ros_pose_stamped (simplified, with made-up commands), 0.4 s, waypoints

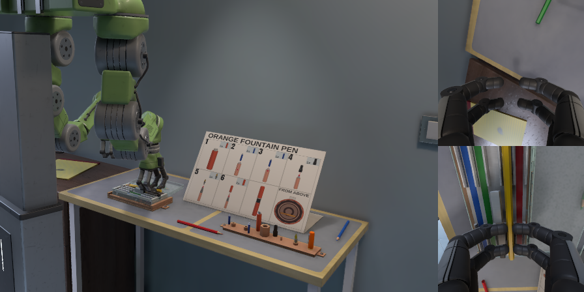R 388 68 41, 1 -6 -100, 98 18 0, 5, tips 18 -11 130, 18 10 130, -18 10 130, -18 -11 130. L 439 407 101, 26 15 -95, -79 -54 -30, 21, tips 18 19 131, 18 -18 130, -18 -18 131, -18 18 130. Base. Camera -574 -1180 598, 70 67 -23, 70 -72 4
right_pose: {position: {x: 0.3879, y: 0.0684, z: 0.0414}, orientation: {x: 0.639, y: 0.769, z: -0.018, w: 0.022}}
right_gripper: {position: 0.0050}
right_thumb: {thumb_x: 0.0184, thumb_y: -0.0114, thumb_z: 0.1303}
right_index: {index_x: 0.0184, index_y: 0.0096, index_z: 0.1298}
right_middle: {middle_x: -0.0184, middle_y: 0.0102, middle_z: 0.1300}
right_ring: {ring_x: -0.0184, ring_y: -0.0107, ring_z: 0.1300}
left_pose: {position: {x: 0.4386, y: 0.4074, z: 0.1014}, orientation: {x: -0.873, y: 0.464, z: -0.079, w: 0.129}}
left_gripper: {position: 0.0208}
left_thumb: {thumb_x: 0.0184, thumb_y: 0.0185, thumb_z: 0.1307}
left_index: {index_x: 0.0184, index_y: -0.0183, index_z: 0.1303}
left_middle: {middle_x: -0.0184, middle_y: -0.0181, middle_z: 0.1306}
left_ring: {ring_x: -0.0184, ring_y: 0.0180, ring_z: 0.1302}
base: {forward: 0.0000, left: 0.0000, turn_left: 0.000}

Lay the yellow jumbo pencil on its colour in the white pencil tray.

right_pose: {position: {x: 0.3875, y: 0.0686, z: 0.0359}, orientation: {x: 0.639, y: 0.769, z: -0.017, w: 0.022}}
right_gripper: {position: 0.0015}
right_thumb: {thumb_x: 0.0184, thumb_y: -0.0097, thumb_z: 0.1297}
right_index: {index_x: 0.0184, index_y: 0.0076, index_z: 0.1287}
right_middle: {middle_x: -0.0184, middle_y: 0.0062, middle_z: 0.1280}
right_ring: {ring_x: -0.0184, ring_y: -0.0065, ring_z: 0.1280}
left_pose: {position: {x: 0.4386, y: 0.4073, z: 0.1014}, orientation: {x: -0.873, y: 0.464, z: -0.079, w: 0.129}}
left_thumb: {thumb_x: 0.0184, thumb_y: 0.0184, thumb_z: 0.1307}
left_index: {index_x: 0.0184, index_y: -0.0193, index_z: 0.1308}
left_middle: {middle_x: -0.0184, middle_y: -0.0177, middle_z: 0.1306}
left_ring: {ring_x: -0.0184, ring_y: 0.0185, ring_z: 0.1297}
base: {forward: -0.0001, left: 0.0000, turn_left: 0.000}
